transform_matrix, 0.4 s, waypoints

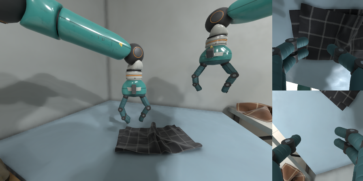R 515 -325 158, 0 -1 -100, 77 64 -1, 59, tips 0 -39 146, 12 38 147, -12 38 147. L 525 -30 42, 0 -1 -100, -7 -100 1, 32, tips 0 25 145, 12 -24 146, -12 -24 146. Base. Head -5 8. Camera 194 -8 197, 99 -9 -14, -9 -100 0
right matrix: -0.639 0.769 -0.002 0.515 0.769 0.639 -0.009 -0.325 -0.005 -0.007 -1.000 0.158; gripper: 0.059; thumb: 0.000 -0.039 0.146; index: 0.012 0.038 0.147; middle: -0.012 0.038 0.147
left matrix: 0.997 -0.073 -0.003 0.525 -0.073 -0.997 -0.011 -0.030 -0.003 0.011 -1.000 0.042; gripper: 0.032; thumb: 0.000 0.025 0.145; index: 0.012 -0.024 0.146; middle: -0.012 -0.024 0.146
base: 0.000 0.000 0.000
head: -0.087 0.141

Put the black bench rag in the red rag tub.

right matrix: -0.639 0.769 -0.002 0.515 0.769 0.639 -0.009 -0.325 -0.005 -0.008 -1.000 0.158; gripper: 0.060; thumb: 0.000 -0.040 0.146
left matrix: 0.997 -0.073 -0.004 0.523 -0.073 -0.997 -0.011 -0.013 -0.003 0.011 -1.000 0.037; gripper: 0.036; thumb: 0.000 0.027 0.145; index: 0.012 -0.026 0.146; middle: -0.012 -0.026 0.146
